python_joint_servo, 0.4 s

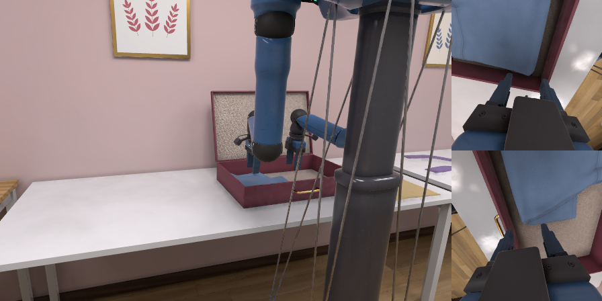R joints -22 -2 107 -2 -100 -69, 418 -89 162, 9 0 -100, 100 0 9, 59. L joints -18 -3 108 -1 -100 -73, 418 115 162, 9 0 -100, -100 0 -9, 60. Torso joints 817. Base. Camera -757 640 566, 92 -31 -25, -32 -95 2
right.servo_j([-0.377, -0.033, 1.865, -0.036, -1.749, -1.201])
right.gripper.move(0.059)
left.servo_j([-0.309, -0.055, 1.890, -0.026, -1.749, -1.269])
left.gripper.move(0.060)
torso.move(0.817)
base.move(0.000, 0.000, 0.000)

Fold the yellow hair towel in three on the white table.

right.servo_j([-0.372, -0.034, 1.866, -0.034, -1.748, -1.205])
left.servo_j([-0.313, -0.054, 1.889, -0.028, -1.750, -1.265])
base.move(0.000, -0.036, 0.000)
